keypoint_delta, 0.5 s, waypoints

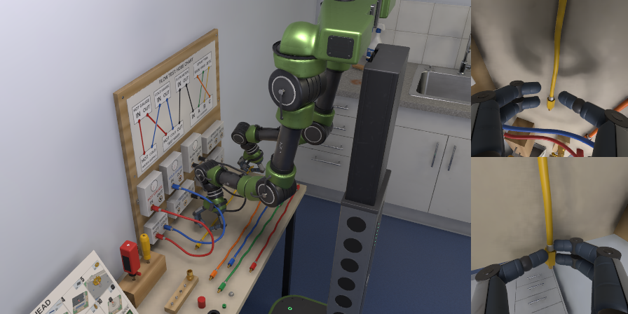R 57 1229 1795, -11 94 33, -89 -24 39, 7, tips 0 -10 125, 12 13 130, -12 14 131. L -123 1218 1388, -33 93 -14, 88 25 -40, 24, tips 0 21 130, 12 -20 131, -12 -20 130. Base. Camera 2106, 0 54 84, 100 1 0

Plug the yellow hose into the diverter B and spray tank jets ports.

R537497569491497504503500499t500513492i500485491m500484491 L504502515495498501503500497t500500500i500500501m500500500 B500500500
